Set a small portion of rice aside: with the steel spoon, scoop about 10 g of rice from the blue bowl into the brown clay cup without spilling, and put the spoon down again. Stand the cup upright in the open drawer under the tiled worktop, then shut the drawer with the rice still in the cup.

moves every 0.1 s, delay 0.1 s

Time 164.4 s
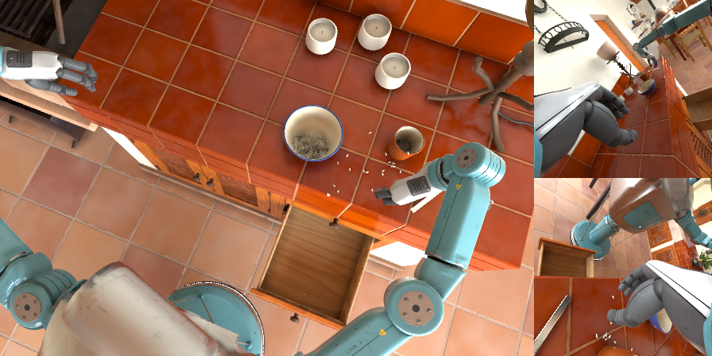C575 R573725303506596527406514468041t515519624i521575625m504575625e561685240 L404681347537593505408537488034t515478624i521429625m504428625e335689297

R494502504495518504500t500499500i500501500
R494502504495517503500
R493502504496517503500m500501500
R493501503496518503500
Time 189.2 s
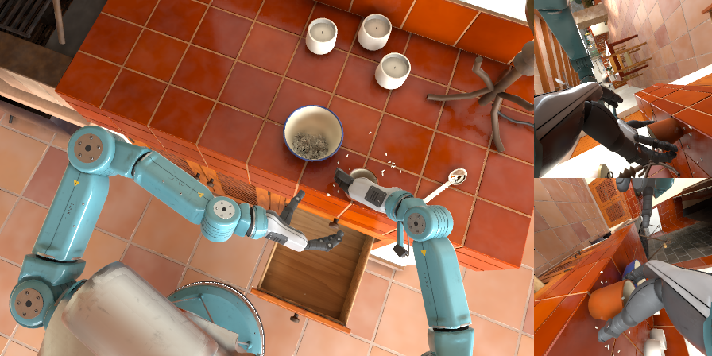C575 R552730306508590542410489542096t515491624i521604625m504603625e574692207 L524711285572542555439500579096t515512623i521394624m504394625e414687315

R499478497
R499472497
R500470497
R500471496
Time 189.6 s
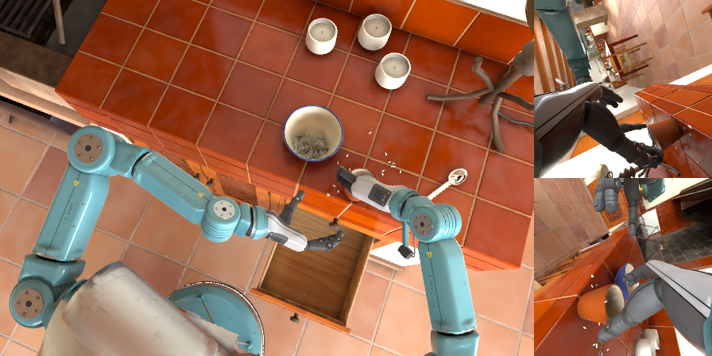C575 R552718304509590542410489542096t515491624i521603625m504603625e574688207 L524711285572542555439500579096t515512623i521394624m504394625e414687315

R504476494501502501500
R510482492502504501500
R519489487504509502500 L504504503
R527495483506513504500 L509509507
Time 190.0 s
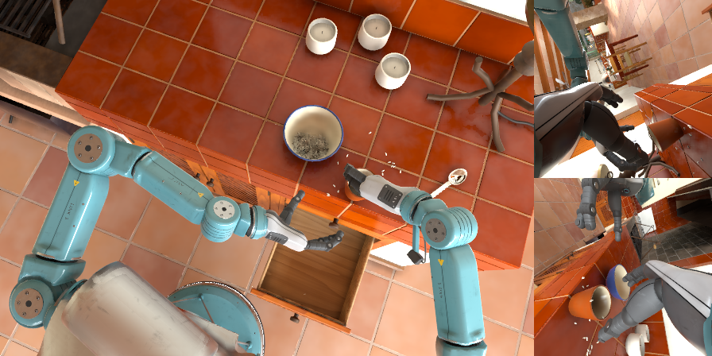C575 R556710301510589544414486548096t515491624i521603625m504603625e574688202 L525712286572542555439500579096t515512623i521394624m504394625e414688315

R533499480508515505500 L514514511
R534500480509515505500 L517517514
R532499481508514504500 L518519516
R528499483507512504500 L518519516
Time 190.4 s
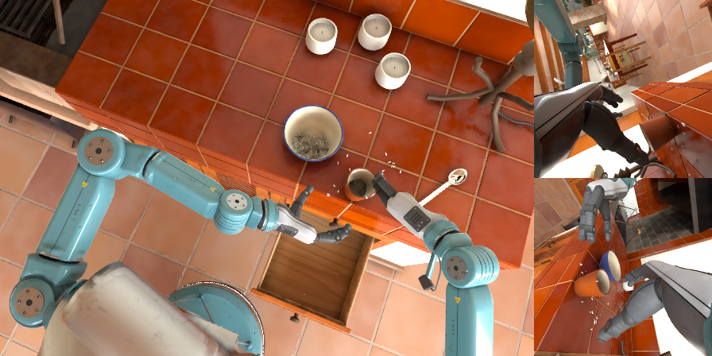C575 R570709292515584552427473563096t515491624i521603625m504603625e574694187 L532719292572542555439500579096t515512623i521394624m504394625e418692314

R522500487505510503500 L516516514
R515500492503507502500 L512512511
R507500496 L507507506
R502500498501501500500
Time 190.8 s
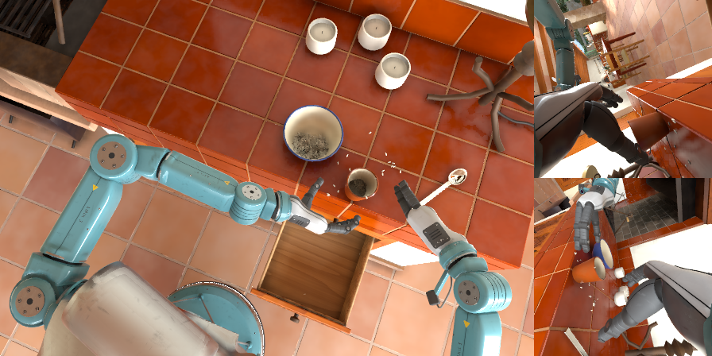C575 R577709289518582555435467569096t515491624i521603625m504603625e573697181 L537724296572542555439500579096t515512623i521394624m504394625e421695313

hold
L500500500
hold
hold
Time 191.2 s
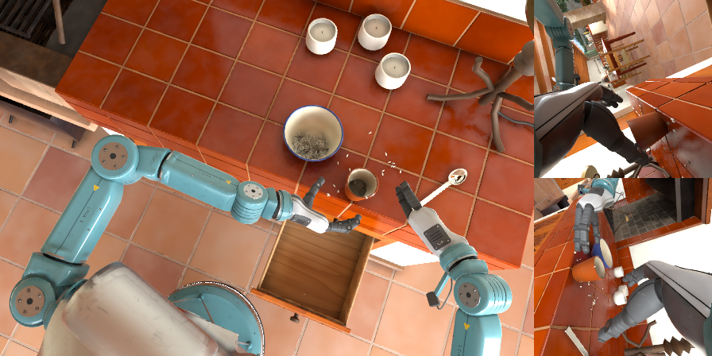C575 R577709288518581556435467569096t515491624i521603625m504603625e573697180 L537724296572542555439500579096t515512623i521394624m504394625e421695313

hold
hold
hold
hold
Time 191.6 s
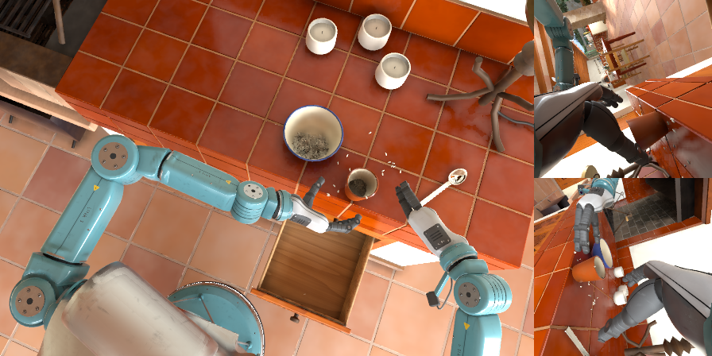C575 R577709288518581556435467569096t515491624i521603625m504603625e573697180 L537724296572542555439500579096t515512623i521394624m504394625e421695313

hold
hold
hold
hold
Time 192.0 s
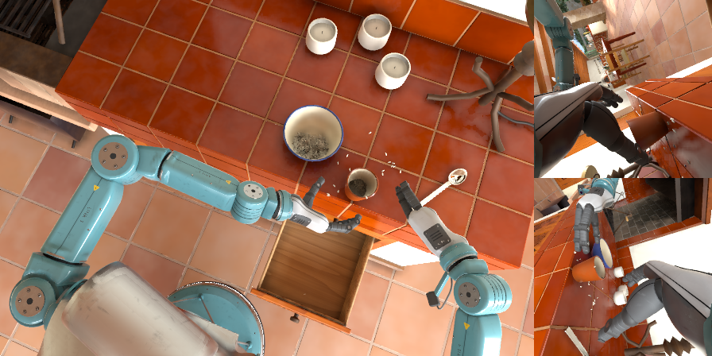C575 R577709288518581556435467569096t515491624i521603625m504603625e573697180 L537724296572542555439500579096t515512623i521394624m504394625e421695313

hold
hold
hold
Ri499500500m500494500
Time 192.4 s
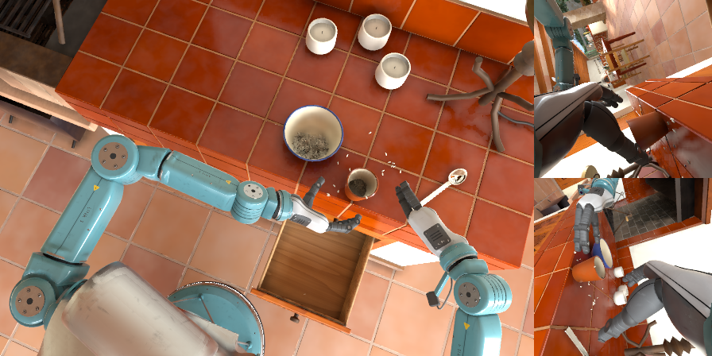C575 R577709288518581556435467569096t515491624i521603625m504603625e573697180 L537724296572542555439500579096t515512623i521394624m504394625e421695313

Rt500499500i497501500m500469494
Rt500498499i496502499m501447472
Rt500497499i495502499m502450455
Ri498502499m501472461
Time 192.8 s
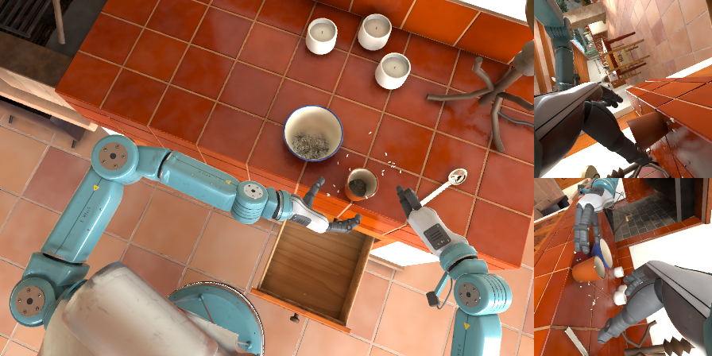C575 R577709288518581556435467569078t515489623i518603625m506560609e573697180 L537724296572542555439500579096t515512623i521394624m504394625e421695313

Ri497502499m500491479
Ri499501500m501498493
Rm500500494
hold
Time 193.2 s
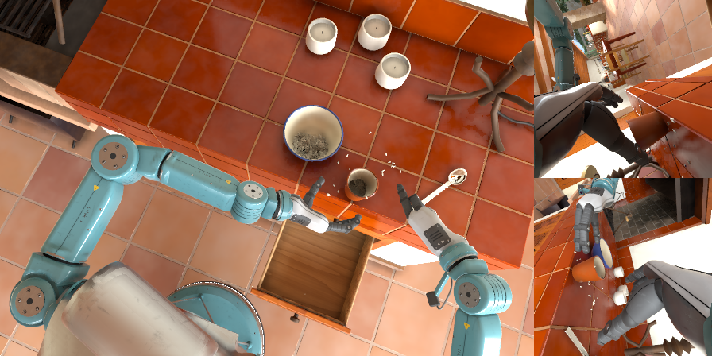C575 R577709288518581556435467569072t515488623i515605624m506543578e573697180 L537724296572542555439500579096t515512623i521394624m504394625e421695313

R500499501
R498497502502499501500
R495493504505498501500
R493488506508497501500
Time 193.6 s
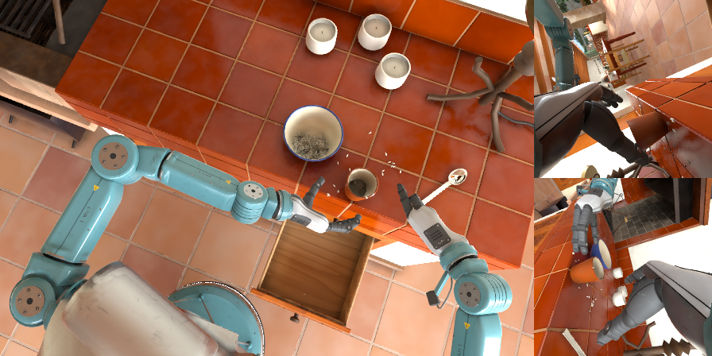C575 R576708289516579559435464567071t515487623i515604624m506544574e573697180 L537724296572542555439500579096t515512623i521394624m504394625e421695313

R492483508510496502500
R491479510513496502500
R491475511516496502500
R492471510518497503500
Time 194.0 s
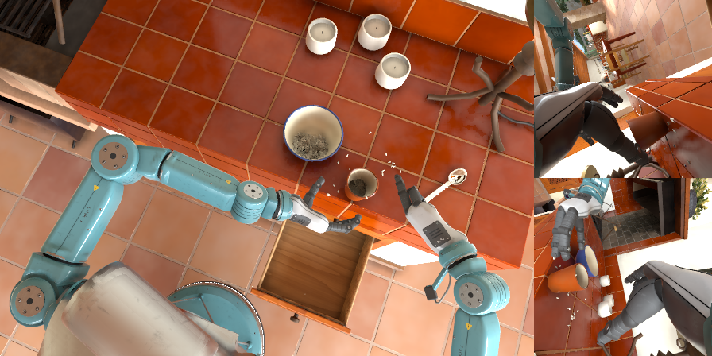C575 R572698294511567573432451555071t515487623i515604624m506544574e573697180 L537724296572542555439500579096t515512623i521394624m504394625e421695313

R495467510519499504500
R500464510520502504500
R505463510521505505500
R510464508520508505500
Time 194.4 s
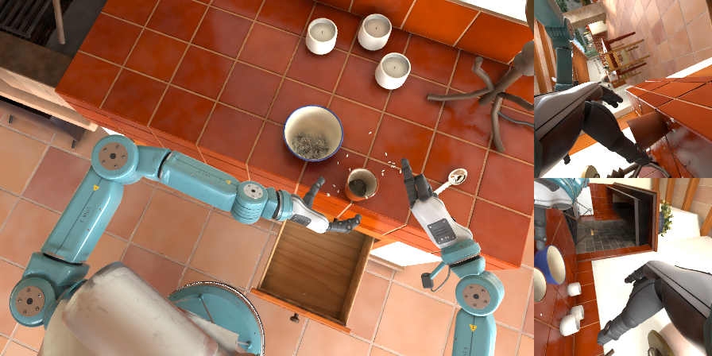C575 R572684298509547588435436541071t515487623i515604624m506544574e573697181 L537724296572542555439500579096t515512623i521394624m504394625e421695313

R516467507518511506500
R523472505515514507500
R528479504511517507500
R531488503507519507500
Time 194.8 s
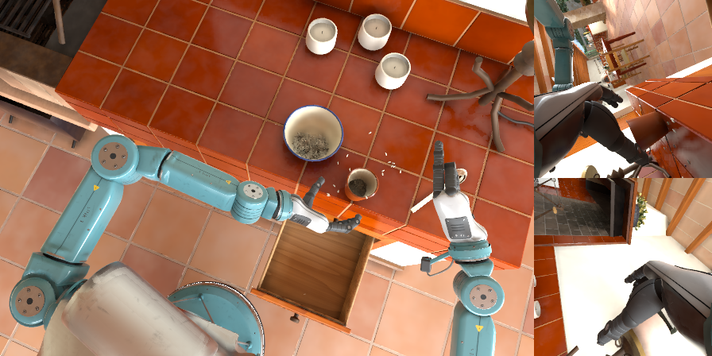C575 R582670301525525593451420535071t515487623i515604624m506544574e573698181 L537724296572542555439500579096t515512623i521394624m504394625e421695313

R532498502501519507500
R532508500495519508500
R529517499490518508500e500497499
R522528498484514507500e500500500
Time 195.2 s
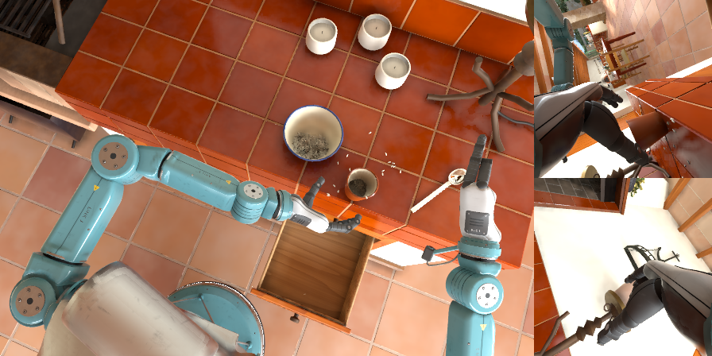C575 R595671301544531584469417547071t515487623i515604624m506544574e573697181 L537724296572542555439500579096t515512623i521394624m504394625e421695313

R515538497480510506500e500503501 Le500500499
R506540495478506506500
R499542493477502505500
R496536492477498502500
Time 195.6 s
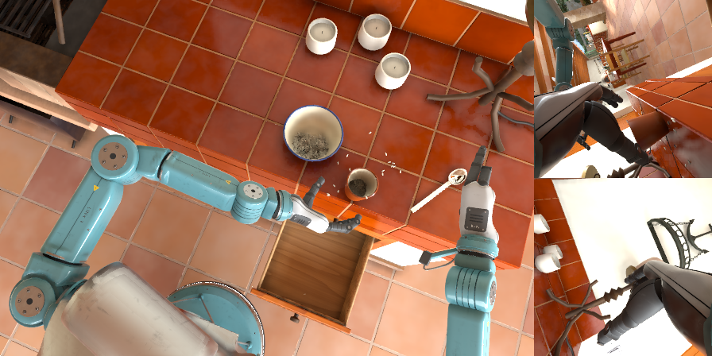C575 R600688299550557565484433572071t515487623i515604624m506544574e573698181 L537724296572542555439500579096t515512623i521394624m504394625e421695313

R497529491478494499500
R496520490482492497500
R495514491485490497500
R493511492487488497500
